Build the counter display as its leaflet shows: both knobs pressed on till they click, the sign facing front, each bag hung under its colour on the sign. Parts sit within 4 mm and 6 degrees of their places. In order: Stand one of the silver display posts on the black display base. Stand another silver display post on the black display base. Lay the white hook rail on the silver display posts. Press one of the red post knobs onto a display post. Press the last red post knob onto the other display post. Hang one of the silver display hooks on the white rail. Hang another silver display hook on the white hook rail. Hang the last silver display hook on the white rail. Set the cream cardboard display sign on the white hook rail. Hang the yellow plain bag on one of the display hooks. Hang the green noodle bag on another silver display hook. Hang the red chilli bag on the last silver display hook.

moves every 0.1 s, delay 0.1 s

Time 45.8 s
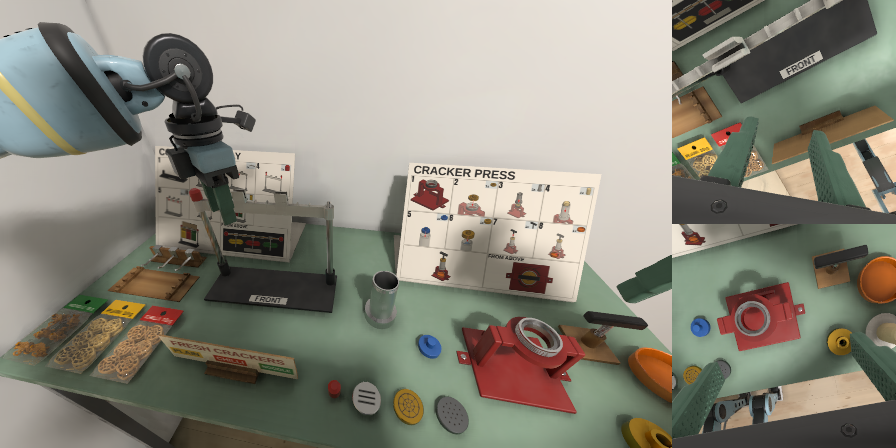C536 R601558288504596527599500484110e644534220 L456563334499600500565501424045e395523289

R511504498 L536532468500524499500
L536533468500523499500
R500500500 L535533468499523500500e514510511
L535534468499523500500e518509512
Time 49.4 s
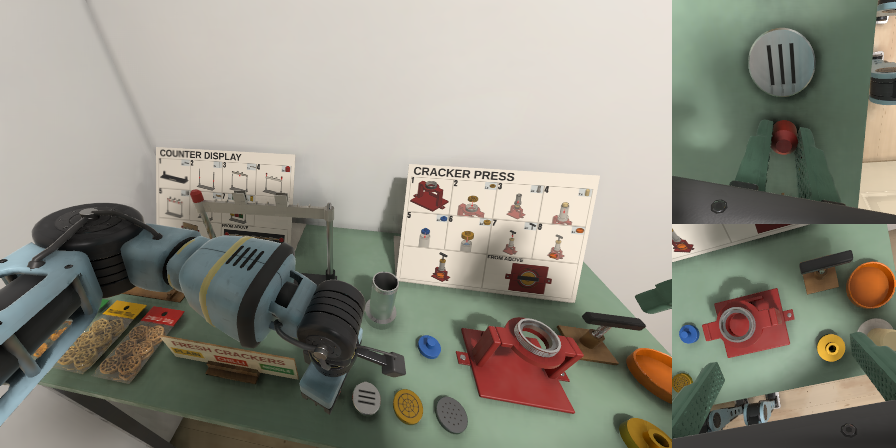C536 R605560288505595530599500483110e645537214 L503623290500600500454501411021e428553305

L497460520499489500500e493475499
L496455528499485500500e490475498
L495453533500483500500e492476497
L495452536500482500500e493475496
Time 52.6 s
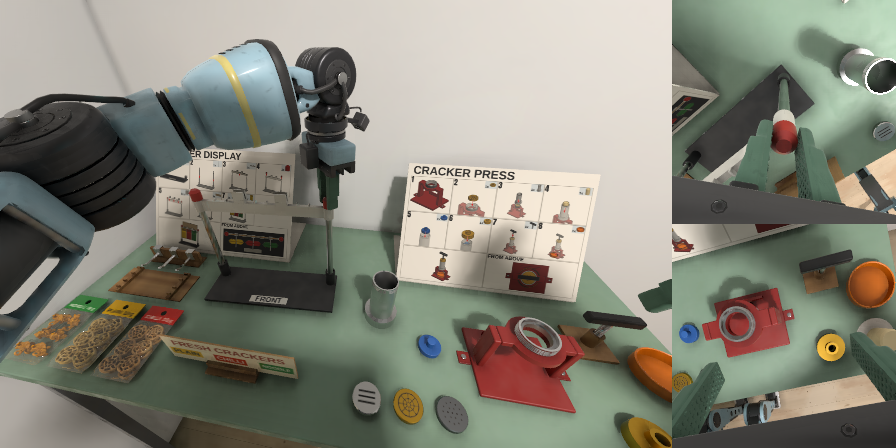C536 R605560288505595530599500483110e645537214 L500564351501600501550500413021e441525303

L501498500
L501497499
L500496499
hold
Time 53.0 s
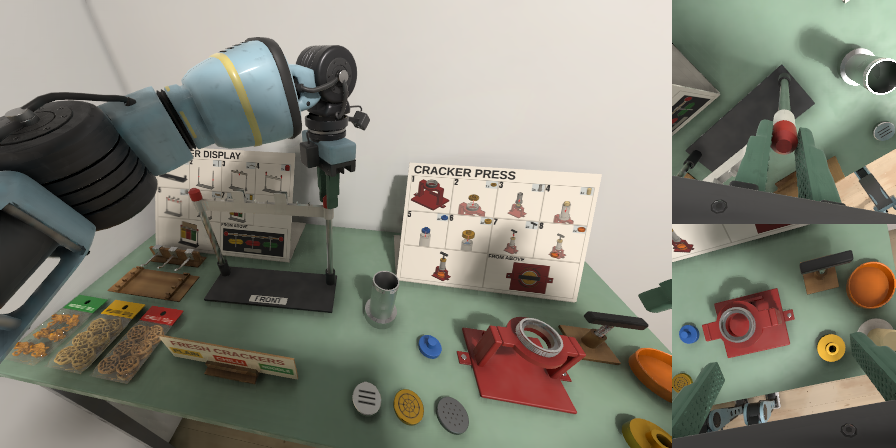C536 R605560287505595530599500483110e645537214 L500564351500600501550500413021e441524303

hold
hold
L501501499
L502503499500500500524
hold
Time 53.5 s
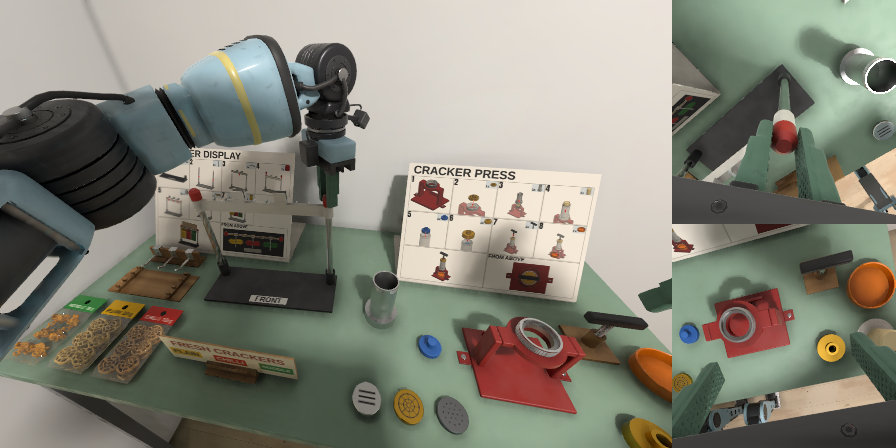C536 R605559287505595530599500483110e645537214 L500564351500600501550500413021e441524303

hold
hold
hold
hold
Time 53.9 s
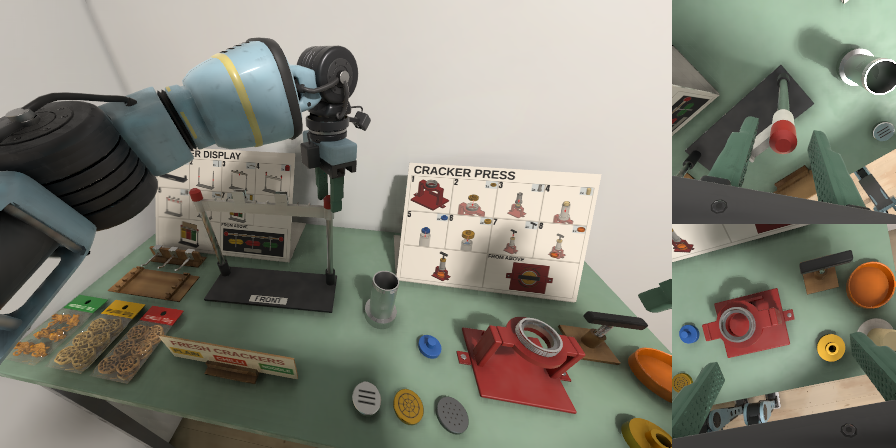C536 R605560287505595530599500483110e645537214 L501564351500600501550500413045e441524303

L500495500
L499487500
L495476500500503500500
L489467502500506500491
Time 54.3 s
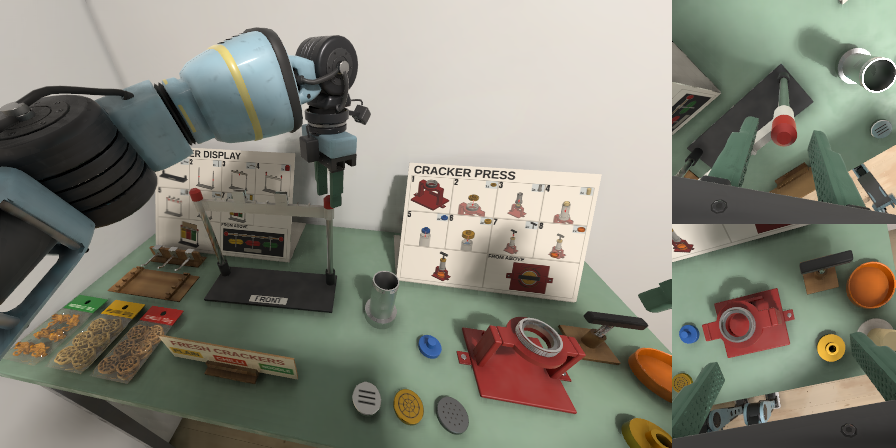C536 R605560287505595530599500483110e645537214 L500560350500600501550500413045e442523302

L477464505500511500500
L464466507500515500500
L452474509500515500500
L445483511501513500500e467489494
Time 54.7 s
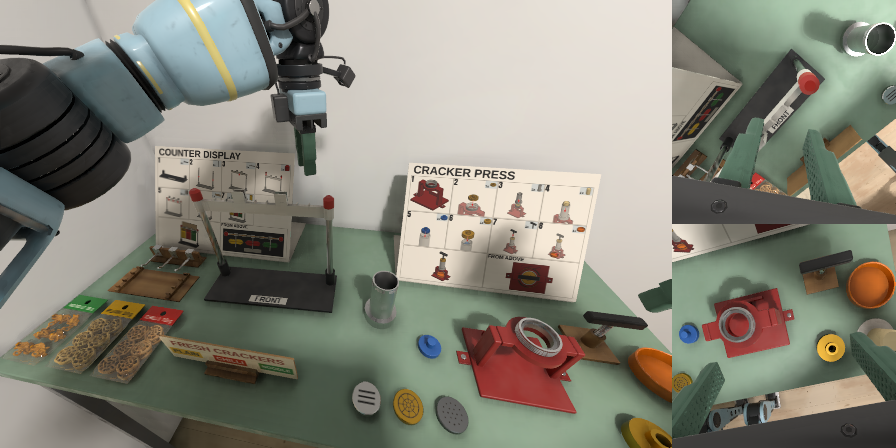C536 R605560288505595530599500483110e645537214 L488545353501600501533500406036e439517300

L442490512501512500500e464491492
L441496511500512500500e466496493
L441502511500511500500
L442506512501511501500
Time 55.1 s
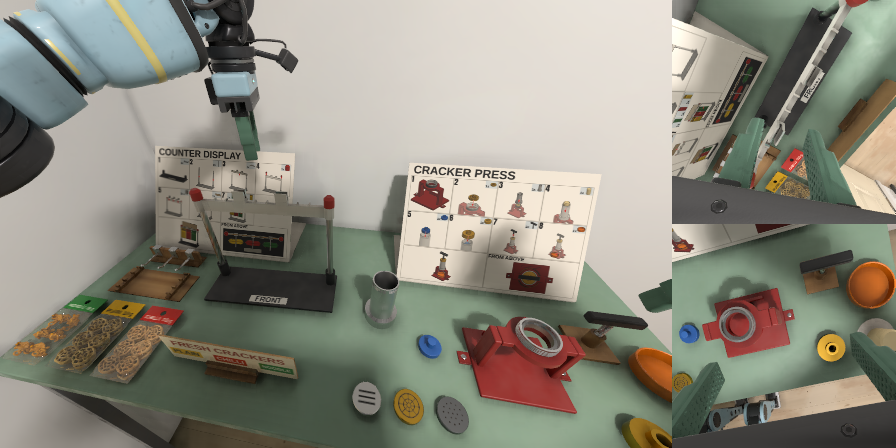C536 R605559287505595530599500483110e645537214 L459542359501600501513501401036e420514297

L442512512501511501500
L443517511500510500500
L445523510500510500500
L448528510501510501500
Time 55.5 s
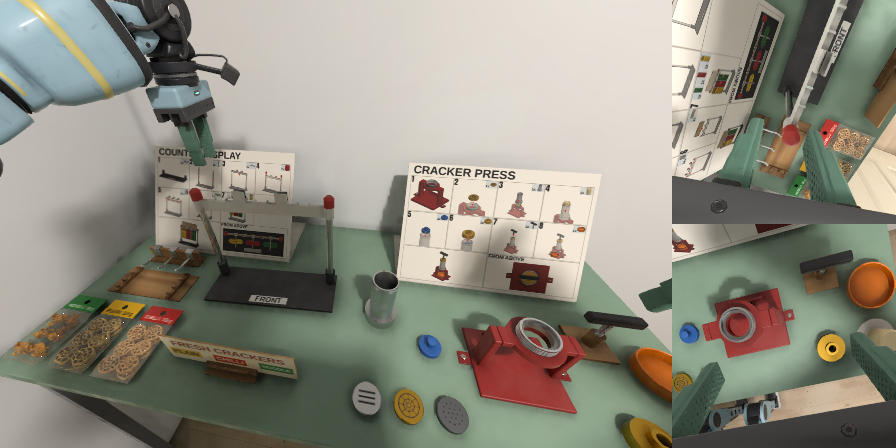C536 R605559287505595530599500483110e645537214 L437547363501600502499502400036e410518295

L451533510501508501500
L455538509500507500500
L460543508500505500500
L466547507
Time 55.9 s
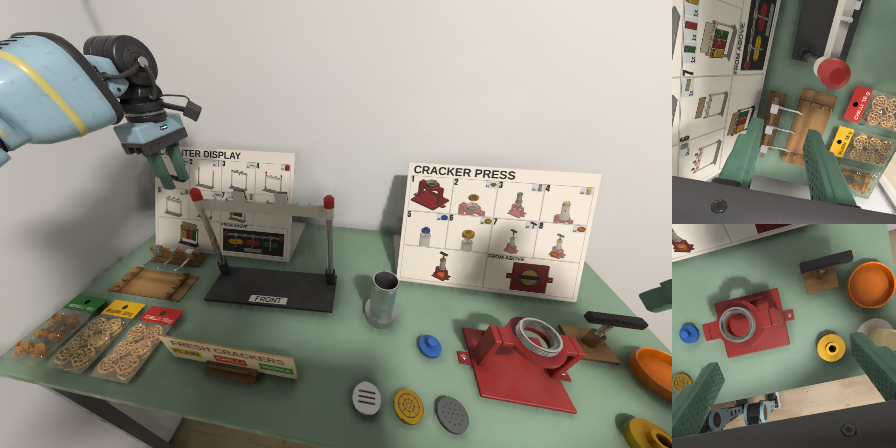C536 R605559287505595530599500483110e645537214 L416563367501600502486502401036e400526293

L472551505
L478554504e489521497
L484555503e491522497
L489552502e494524499
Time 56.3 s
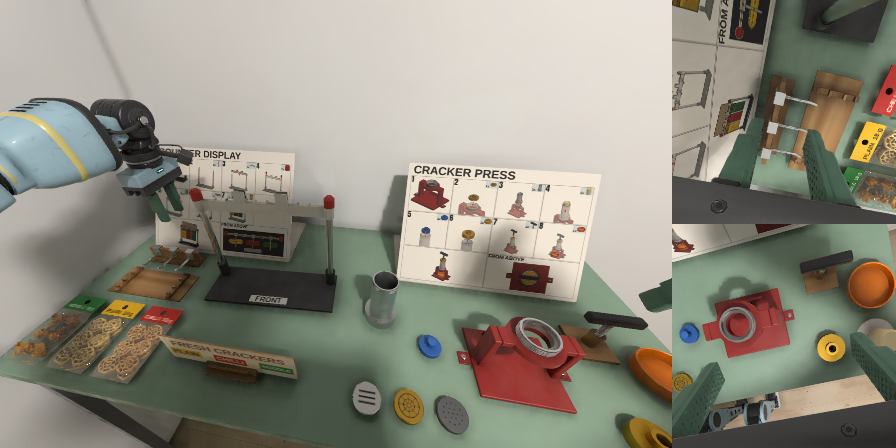C536 R605559287505595530599500483110e645537214 L404586369501600502485502401036e394536292

L494541501
L498526501
L500512500
L500503500
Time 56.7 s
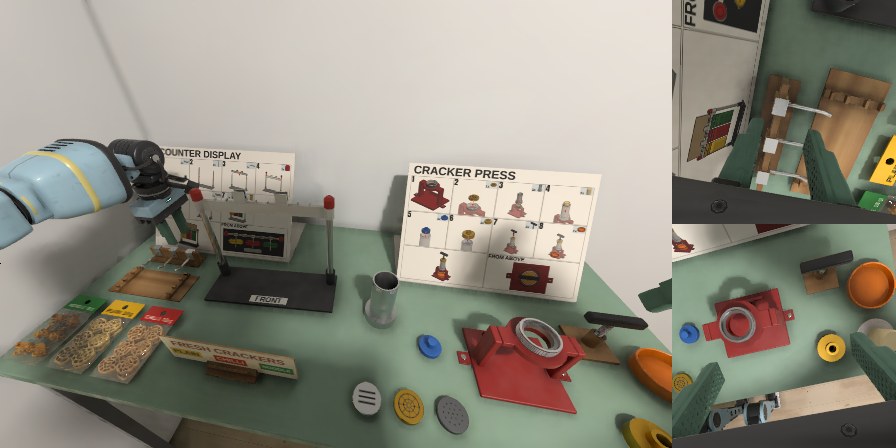C536 R605560287505595530599500483110e645537214 L402602370501600502485502401036e393544292

hold
hold
L501505501
L502511502
L503519502501501500500
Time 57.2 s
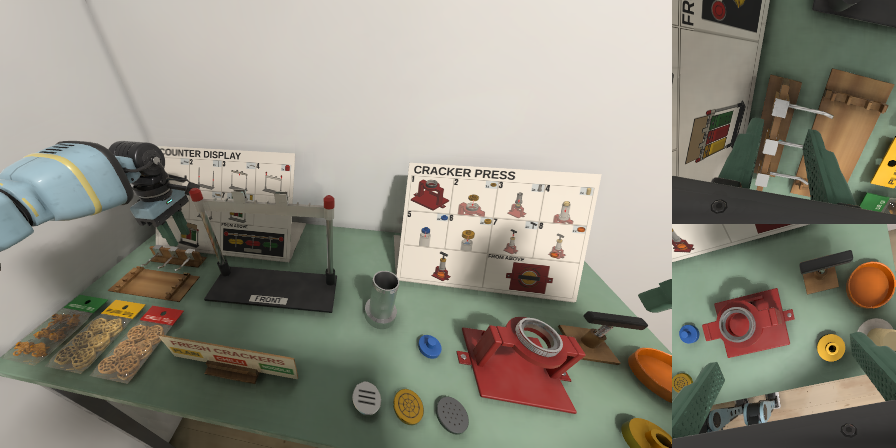C536 R605560287505595530599500483110e645537214 L402603370501600503485503401036e393545292

L503524503
L501523503
L501519502
L501513501
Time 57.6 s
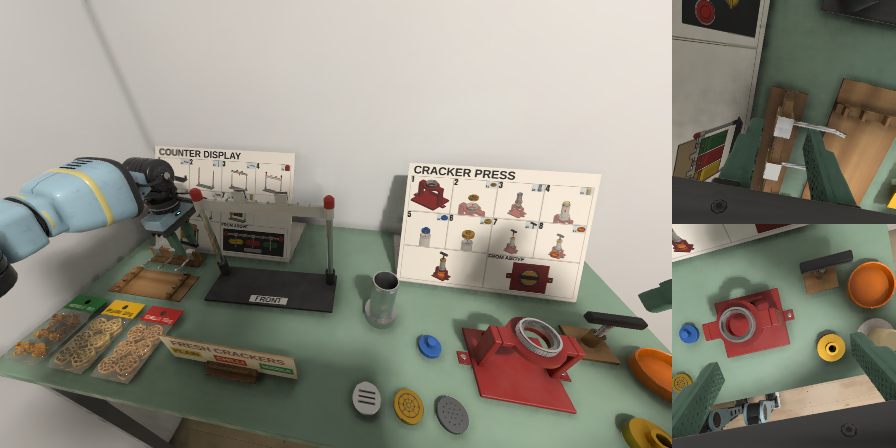C536 R605560287505595530599500483110e645537214 L403612371501600503484503401036e394549293

L501507501501500501464
L500503500
L499501499500500500500
hold
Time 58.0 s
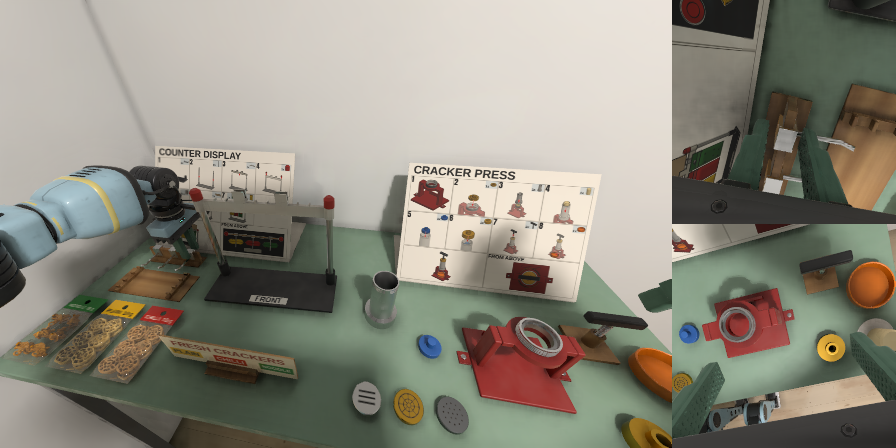C536 R605560287505595530599500483110e645537214 L403616371500600504484504401020e394551293

hold
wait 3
L500497500
L500492500
L501482500
